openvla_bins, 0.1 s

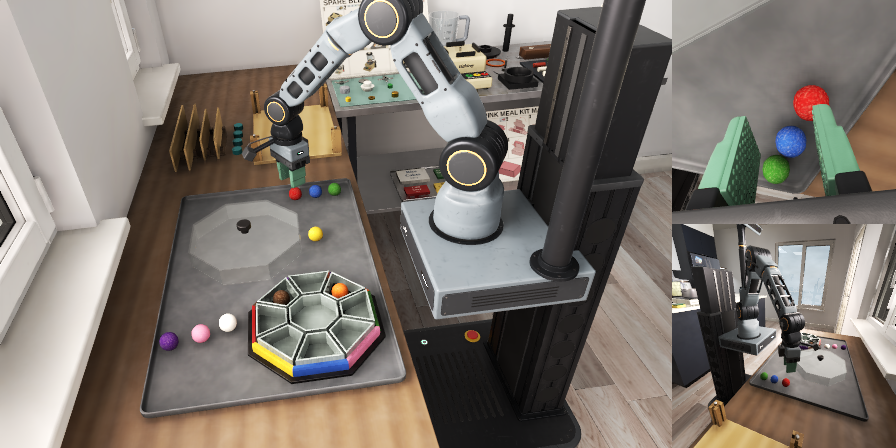R -109 -117 1286, 4 81 59, -62 -44 65, 40. Base. Camera 753, -5 -80 -59

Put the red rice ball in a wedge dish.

128 132 135 128 128 128 109 128 128 128
